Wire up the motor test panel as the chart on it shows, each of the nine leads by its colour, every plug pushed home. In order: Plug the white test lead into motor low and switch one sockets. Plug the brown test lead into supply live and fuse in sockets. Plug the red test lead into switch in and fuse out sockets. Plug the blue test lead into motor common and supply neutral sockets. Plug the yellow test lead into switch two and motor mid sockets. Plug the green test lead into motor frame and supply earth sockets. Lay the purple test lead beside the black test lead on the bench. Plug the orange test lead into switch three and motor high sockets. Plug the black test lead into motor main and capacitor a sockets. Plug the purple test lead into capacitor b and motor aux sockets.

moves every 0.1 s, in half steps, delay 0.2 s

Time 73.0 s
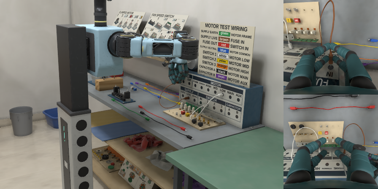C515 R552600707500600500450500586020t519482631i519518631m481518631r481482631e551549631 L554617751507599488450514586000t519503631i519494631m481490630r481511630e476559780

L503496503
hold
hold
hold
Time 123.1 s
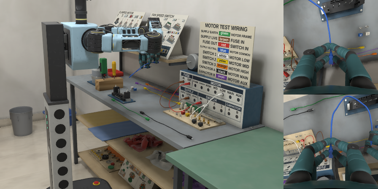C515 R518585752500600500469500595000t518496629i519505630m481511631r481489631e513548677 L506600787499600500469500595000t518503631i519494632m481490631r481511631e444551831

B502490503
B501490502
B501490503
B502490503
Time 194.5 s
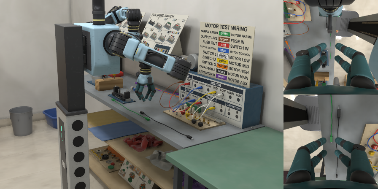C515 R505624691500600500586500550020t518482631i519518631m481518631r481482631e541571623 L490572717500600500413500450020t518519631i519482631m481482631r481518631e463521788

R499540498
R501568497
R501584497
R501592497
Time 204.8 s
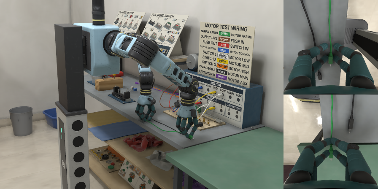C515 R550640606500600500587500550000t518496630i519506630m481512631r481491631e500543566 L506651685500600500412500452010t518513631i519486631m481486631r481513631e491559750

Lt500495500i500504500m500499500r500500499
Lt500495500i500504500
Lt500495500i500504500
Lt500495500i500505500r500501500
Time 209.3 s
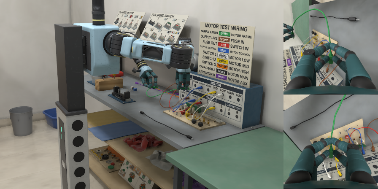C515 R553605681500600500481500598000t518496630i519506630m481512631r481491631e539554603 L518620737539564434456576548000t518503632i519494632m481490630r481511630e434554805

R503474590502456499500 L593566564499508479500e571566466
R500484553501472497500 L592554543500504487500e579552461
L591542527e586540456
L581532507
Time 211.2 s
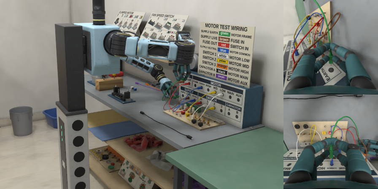C515 R555600702500600500450500586000t518496630i519506630m481512631r481491631e545552626 L549639751542556428474583549000t518503632i519494632m481490630r481511630e457575790

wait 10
L508500504
L514500510
L517500511
L516500509
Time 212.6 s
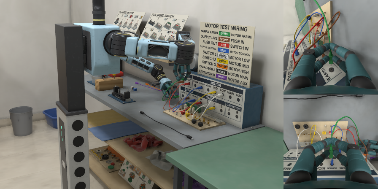C515 R555600702500600500450500586000t518496630i519506630m481512631r481491631e545552626 L550639751542556428474583549000t518503632i519494632m481490630r481511630e457575790

L513498508
L511498507
L509498507
L508498504
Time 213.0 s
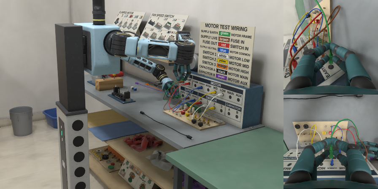C515 R555600702500600500450500586000t518496630i519506630m481512631r481491631e545552626 L553640753542555428474583549000t518503632i519494632m481490630r481511630e460576788

L505498502
hold
R499500498
hold
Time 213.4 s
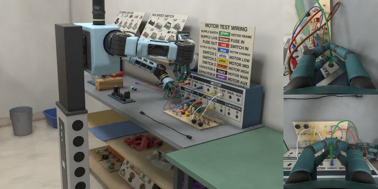C515 R555600702500600500450500586000t518496630i519506630m481512631r481491631e545552626 L554639754542555428474583549000t518503632i519494632m481490630r481511630e462576786

hold
hold
hold
hold
L507500502
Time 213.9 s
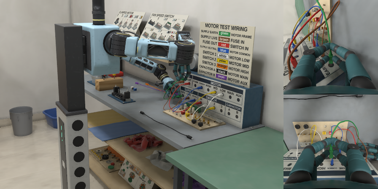C515 R555600701500600500450500586000t518496630i519506630m481512631r481491631e545552626 L554639754542556428474583549000t518503632i519494632m481490630r481511630e462576786

L512500504
L520500508
L520500510
L519498510
hold
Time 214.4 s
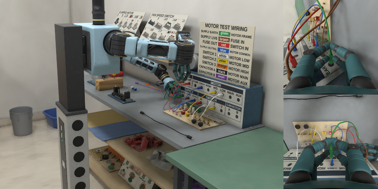C515 R555600701500600500450500586000t518496630i519506630m481512631r481491631e545552626 L556640754542555428474583549000t518503632i519494632m481490630r481511630e464576785

hold
hold
hold
L504500501t500475483i500535473m500532478r500468479
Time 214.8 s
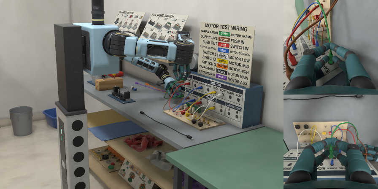C515 R554600701500600500450500586000t518496630i519506630m481512631r481491631e545553626 L557640755542555428474583549000t518503632i519494632m481490630r481511630e466576783

L500498500t500490492i500519487m500518490r500482490
L499498498500500500500t500508498i500497497m500500499r500500499
R501502504 L497498499t500515500i500489499m500493501r500507501
R506510521503500503500 L488494502t500515501m500492502r500507502
R513520547508498505500 L474488503t500509501m500492501r500507501
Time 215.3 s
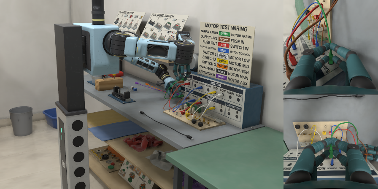C515 R555600702500600500450500586000t518496630i519506630m481512631r481491631e545553626 L557640755542556428474583549000t518505630i519493630m481489630r481512630e465576783

R523536577513498508500 L451478505m500497501r500503501
R533546597518498508500 L430470506r500501500
R539556596516498509500 L412466498t500499500m500501500r500499500
R540556581515498505500 L402464487500500500500
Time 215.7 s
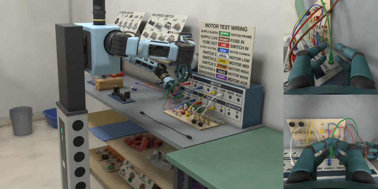C515 R557603708497600504449495586000t518496630i519506630m481512631r481491631e545554631 L554638756542556428474583549019t518519631i519483631m481481631r481519631e461575787

R537552557 L399460475506500504500
R532542535 L407452466517502511500
R521530518 L426434467533502522500
R513518508 L448418474550502533500e503390526
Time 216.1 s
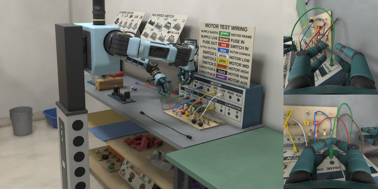C515 R564612722492599511448487585000t518496630i519506630m481512631r481491631e544558643 L539633755542557429474582550019t518518631i519482631m481482631r481519631e445571798

Re499496509 L467404484564500541500e540378511
L481398494575500547500
R499500498 L487396498581498547500
L490398502583498547500
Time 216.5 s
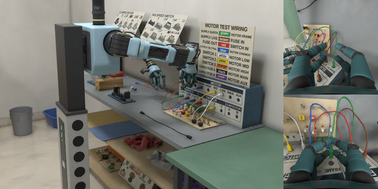C515 R566616725492599512448486585000t518496630i519506630m481512631r481491631e542560647 L529621751532577445463564568019t518518631i519482631m481482631r481518631e442555803

L490410502574496539500
L492426501558496532500e580424445
L496452499537498521500
hold
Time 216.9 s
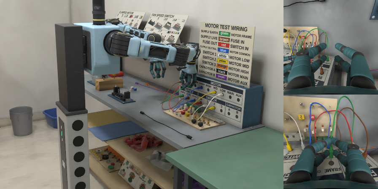C515 R567616725493599512448486585000t518496630i519506630m481512631r481491631e543559647 L526606751509598483452519585019t518518631i519482631m481482631r481518631e456538798

L498490501508500505500
hold
hold
hold
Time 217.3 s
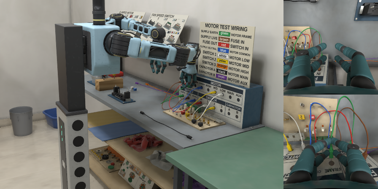C515 R567616725493599512448486585000t518496630i519506630m481512631r481491631e543559647 L526600752501600499450501586019t518518631i519482631m481482631r481518631e462532793

R505498502
R511498507
R517496511
R514498510
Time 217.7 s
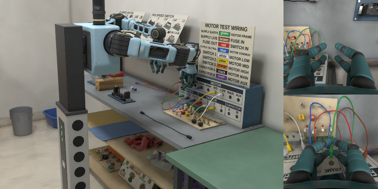C515 R567616725493599512448486585000t518496630i519506630m481512631r481491631e543559647 L526600752500600500450500586019t518518631i519482631m481482631r481518631e462531793

R511498507500502500500
R508498505
hold
hold
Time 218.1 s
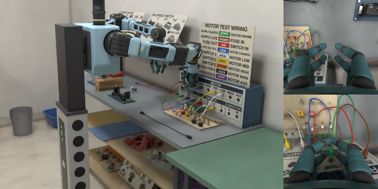C515 R570616727493599512449486585000t518496630i519506630m481512631r481491631e542559650 L526600752500600500450500586019t518518631i519482631m481482631r481518631e462531793

hold
hold
R507500502
R511502507
R519502510
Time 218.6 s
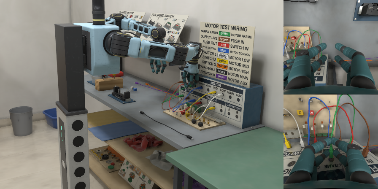C515 R570616727492599512449486585000t518496630i519506630m481512631r481491631e541559651 L526600752500600500450500586019t518518631i519482631m481482631r481518631e462531793

R519502512
R518500508
R515500507
hold
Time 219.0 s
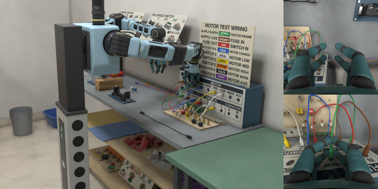C515 R571616728492599512449486585000t518496630i519506630m481512631r481491631e540558654 L525600752500600500450500586019t518518631i519482631m481482631r481518631e462531793

hold
hold
R504500501t500520487i500468477m500464476r500534476
R499498498t500507495i500484490m500479489r500519489
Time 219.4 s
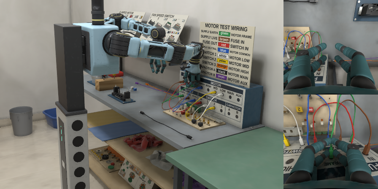C515 R572616729492599512449486585000t518496630i519506630m481512631r481491631e540558656 L525600752500600500450500586019t518518631i519482631m481482631r481518631e462532793

Rt500492500i500504499m500498498r500499498
R499498498t500486502i500512501m500506500r500492500 L500502500500498500500
R494490494t500488502m500507500r500491501 L497506503499486496500
R484478485m500506500r500492501 L493514509499470492500
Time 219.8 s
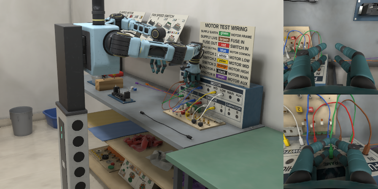C515 R572616729493599512449486585000t518492629i519507629m481513631r481488631e540558655 L526600752500600500450500586019t518518631i519482631m481482631r481518631e462532793

R469462473500502500500m500503500r500497500 L488526519498448488500
R460452459498504501500i500502500m500501500 L486536526496430482500
R450452437496512501500m500499500 L486542533493418481500
R443456412494520502500e518486402 L487546534491412480500e458518524
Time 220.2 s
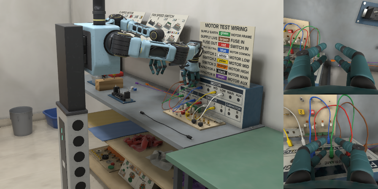C515 R570613727493599512450486585019t518482631i519517631m481519631r481481631e542558651 L525603754505600500435503576019t518518631i519482631m481482631r481518631e460532795

R438468386492532501500 L487546534486410479500
R433476367490540502500 L486546533484410478500
R430484353487546500500 L484546533482410479500
R430486349485550501500 L485546535480412480500
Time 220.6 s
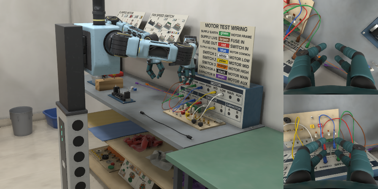C515 R561606713495599510460489591020t518482631i519518631m481518631r481482631e545556635 L524611760516599499408516535019t518518631i519482631m481482631r481518631e453536799

R431488351485550501500 L485548535475412479500
R433490356487548500500 L486546537473412478500e450530516
R442490376489542500500 L486546537471414479500
R453492398489534500500 L485546535468414477500
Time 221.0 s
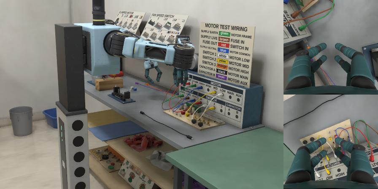C515 R550603689499600505487495599020t518482631i519518631m481518631r481482631e543555612 L522619766529596499405528483019t518518631i519482631m481482631r481518631e444541803

R467496433492522501500 L485548535465416479500
R482498462494512502500 L486548537463416479500
R493500486496506501500 L486548537460418478500
L486548537458420479500
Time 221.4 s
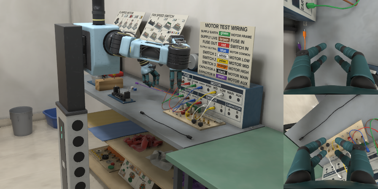C515 R543602673500600501505499600020t518482631i519518631m481518631r481482631e536553597 L520626772541591498429530436019t518518631i519482631m481482631r481518631e436546805

L487546534456422480500
R497498497 L486544533455426480500
L487538528460438483500
L489530523467450486500
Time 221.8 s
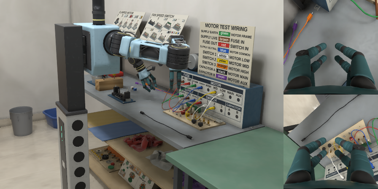C515 R543602672500600500507500600020t518482631i519518631m481518631r481482631e536553596 L519634778552586498469517406019t518518631i519482631m481482631r481518631e427553805

L492520513480470492500
hold
L498502501
hold
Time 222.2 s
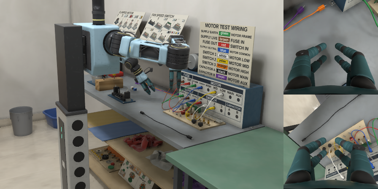C515 R543602672500600500507500600020t518482631i519518631m481518631r481482631e535553596 L517639782558581498496501400019t518518631i519482631m481482631r481518631e423556805

hold
L513500508501500496500t500503500i500497500m500497500r500503500e515496501
L530500517500500494500
L551502530499500492500
L565502538500500489500r500501500
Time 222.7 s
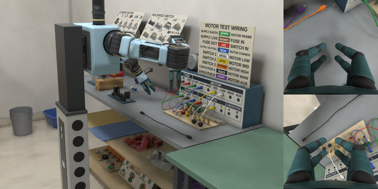C515 R543602671500600500507500600020t518482631i519518631m481518631r481482631e535553596 L518639782559581498497500400022t518519631i519481631m481481631r481519631e423557805

L576502545500500487500
L582502549501500485500
L584500550501500485500
L584502550501500485500e570504487
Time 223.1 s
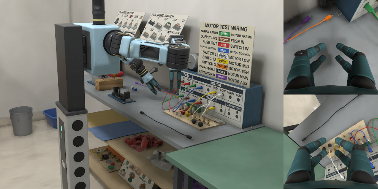C515 R543602672500600500507500600020t518482631i519518631m481518631r481482631e535553596 L529640789563577498496500400025t518521631i519479631m481479631r481521631e429557805

L584502550501498485500e575498484
L582504549499498485500
L577504542499500485500
L571502543502500487500e618450455
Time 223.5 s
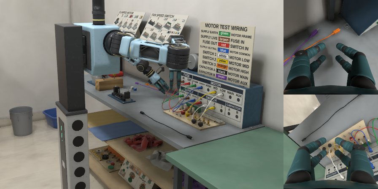C515 R543602672500600500507500600020t518482631i519518631m481518631r481482631e535553596 L544641797569572497496500400025t518521631i519479631m481479631r481521631e440558803

L568496548503498486500e620454444
L572490553503498486500e604486441
L573492550502498489500e578524444
L566496540500500489500e554548451
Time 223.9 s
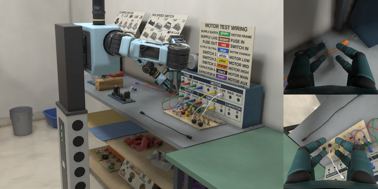C515 R543602671500600500507500600020t518482631i519518631m481518631r481482631e535553596 L555642804575567497497499400025t518521631i519479631m481479631r481521631e458552797

L549502529e536552459
L496502501500500500500
hold
hold
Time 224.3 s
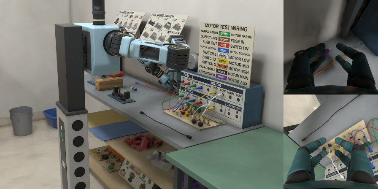C515 R543602671500600500507500600020t518482631i519518631m481518631r481482631e535553596 L561641808577564498497500400025t518521631i519479631m481479631r481521631e465553792

hold
hold
L501500497500500494500
L504502501500500487500
L508502505500498481500e476550509
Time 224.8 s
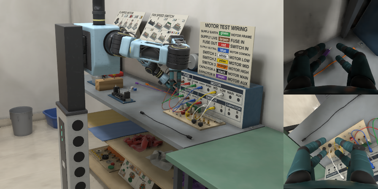C515 R543602671500600500507500600020t518482631i519518631m481518631r481482631e535553596 L561642808577564497497500400025t518521631i519479631m481479631r481521631e466553792

L513502512501498478500e478560504
L517504517501498478500e487558492
L519508518500498481500e505556479
L517516513499498485500e513552472
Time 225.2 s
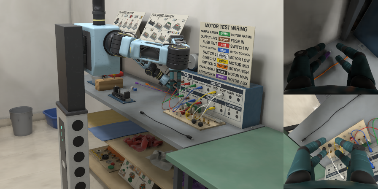C515 R543602671500600500507500600020t518482631i519518631m481518631r481482631e535553596 L563642808582558497497500400025t518521631i519479631m481479631r481521631e463559793

L510524505
L503528501
L499524498
L497514499502500499500
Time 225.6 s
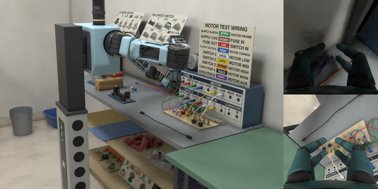C515 R543602671500600500507500600020t518482631i519518631m481518631r481482631e535553596 L566644811586551498498500400025t518521631i519479631m481479631r481521631e464567790

hold
L497500499
hold
hold
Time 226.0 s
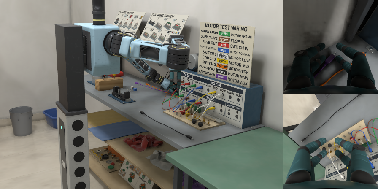C515 R543602671500600500507500600020t518482631i519518631m481518631r481482631e535553596 L566648811586550498498500400025t518521631i519479631m481479631r481521631e465570787

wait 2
L497500499t500495500i500504500m500506500r500495500
L497502499
Lt500495500i500504500r500495500
Lt500495500i500504500m500506499r500494499
Lt500495500i500504500m500506499r500494499
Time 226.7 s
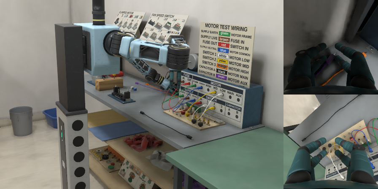C515 R543602671500600500507500600020t518482631i519518631m481518631r481482631e535553596 L566648811587550498498500400018t518516631i519482631m481482632r481518631e465571787

Lt500495500i500504500m500506499
Lt500495500i500504500m500506500r500494500
Lt500495500i500504500m500500499r500499500
Lt500495500i500504500m500499499
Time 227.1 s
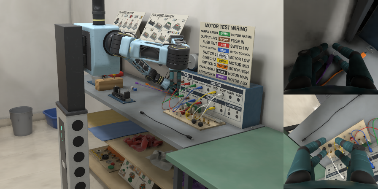C515 R543602671500600500507500600020t518482631i519518631m481518631r481482631e535553596 L566648811587550498498500400008t518511631i519487631m481487631r481516631e465571787

Lt500496500i500504500m500499499
Li500504500
Li500504500m500499500
Li500505500
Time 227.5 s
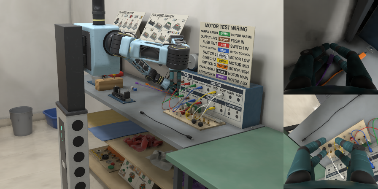C515 R543602671500600500507500600020t518482631i519518631m481518631r481482631e535553596 L566648811587550498498500400000t518505631i519491631m481486631r481516631e465571787

Lt500493497i500509496m500509497r500490496
Lt500495498i500505497m500506498r500494498
Lr500494498
Li500504498
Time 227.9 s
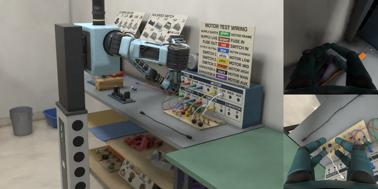C515 R543602671500600500507500600020t518482631i519518631m481518631r481482631e535553596 L566648811587550498498500400000t518505631i519493631m481488630r481514631e465571787

Lm500503499
Lt500497498
Li500504498
L496496501
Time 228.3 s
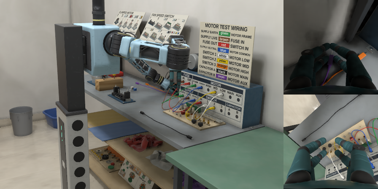C515 R543602671500600500507500600020t518482631i519518631m481518631r481482631e535553596 L566648811587550498498500400000t518504631i519492631m481488630r481514631e465571787

L496490499
L496482501t500498499
L497476499
L497480497
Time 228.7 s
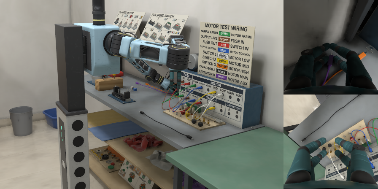C515 R543602671500600500507500600020t518482631i519518631m481518631r481482631e535553596 L566647811586550498498500400000t518504630i519492631m481488630r481513630e465570787

L497488497
hold
hold
hold
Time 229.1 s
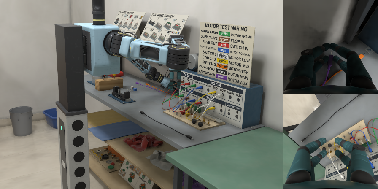C515 R543602671500600500507500600020t518482631i519518631m481518631r481482631e535553596 L566645811586550498498500400000t518505631i519492631m481488630r481513630e463568789

hold
Li500503498
R492502507500508500500 L488496491
R483506523500524500500 L472494482
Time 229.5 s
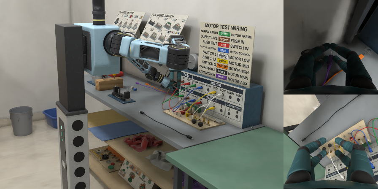C515 R543602671500600500507500600020t518482631i519518631m481518631r481482631e535553596 L566645811586550498498500400000t518505631i519492631m481488630r481513630e464568789

R468514548500546500500 L452494466499500503500
R455520569499568498500 L432492452498500505500t500498499
R444524586499584498500 L417488436497502510500
R438528595502592499500 L409482431498504513500
